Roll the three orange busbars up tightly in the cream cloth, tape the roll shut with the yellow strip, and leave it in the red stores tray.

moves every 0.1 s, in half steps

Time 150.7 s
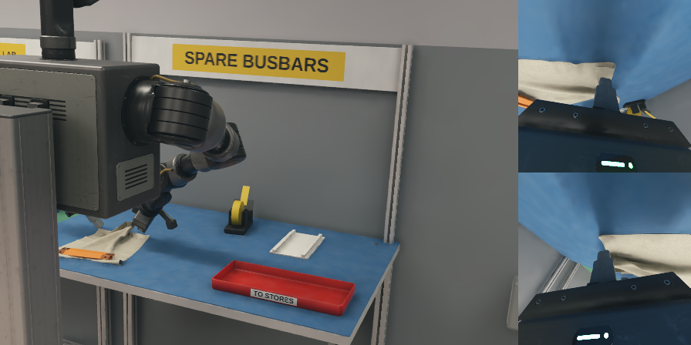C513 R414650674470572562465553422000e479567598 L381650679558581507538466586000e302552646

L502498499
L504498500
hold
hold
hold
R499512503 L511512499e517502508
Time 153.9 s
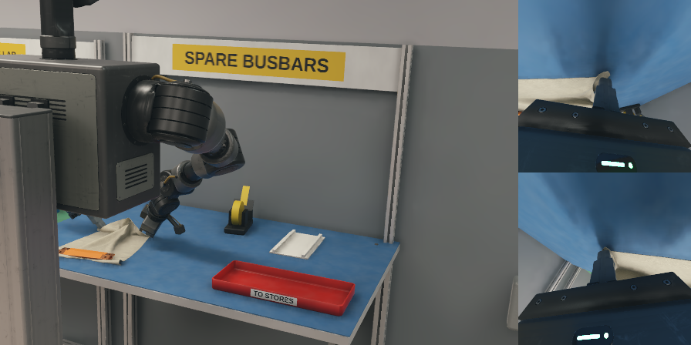C513 R420655678470572563465553422000e478571597 L381655689558581507538466586000e309555648

R518498511 L488498532
R518498509 L487498530
R518500511 L489498529
R517502512 L491500528
R514504511 L490504527
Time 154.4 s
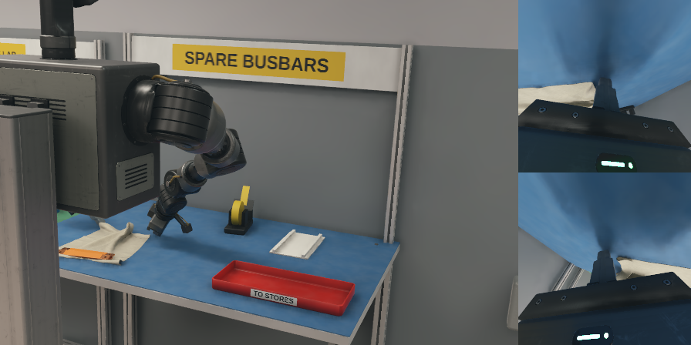C513 R424655681470572563465553422000e479571597 L378654697558581507538466586000e312556649

R513504509 L490502522
R510502507 L493500519
R510502507 L496502515
R507502506 L498504510
hold
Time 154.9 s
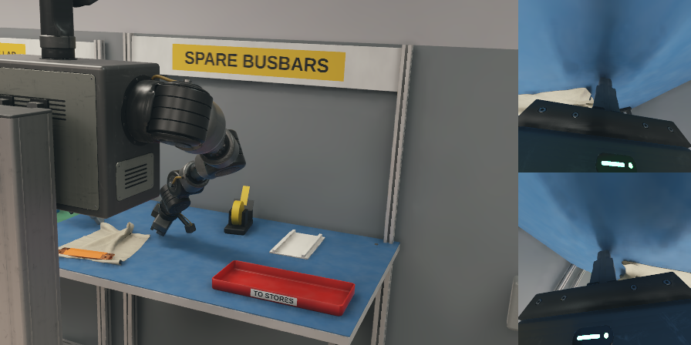C513 R426655683470572562465553422000e479571597 L376655701558581507538466586000e315557650

R503502501
hold
hold
R500482500498502501540 L501478497500500500540
R496466495495504504540 L504460494497498503500
R486470489483512515540 L510464478484490512500
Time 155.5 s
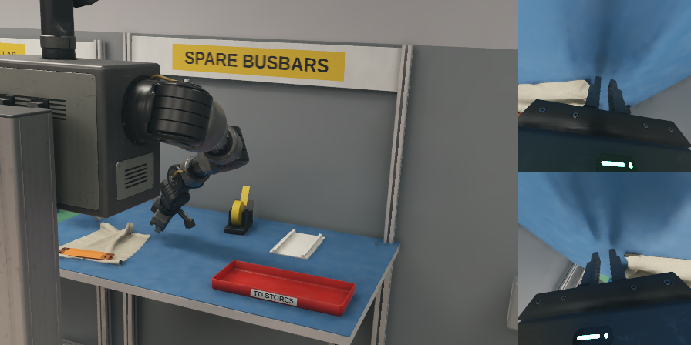C513 R426651682469573561462549422025e481569597 L376650701556582506537468587022e313554650

R478486481470520525532 L516478462468482521500
R473492479465524529500 L518486454462476527500
R473496479463524530500 L517490457463478526500
R471498480463524530500 L512494473476486515500
R471498480467522528500 L504498489490494507500
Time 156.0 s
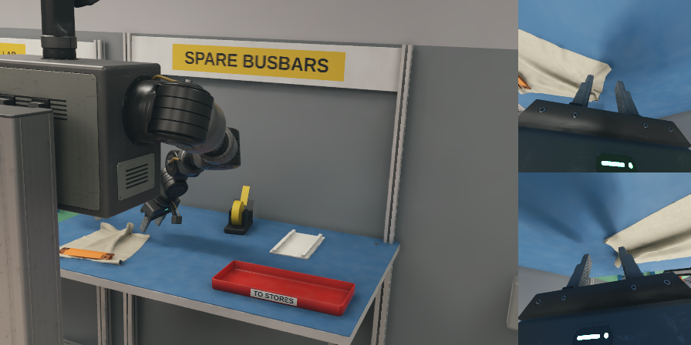C513 R418649677459581543436508424050e477569598 L380647691541591490524499597040e321547654

R480498485480514518500
hold
hold
hold
hold
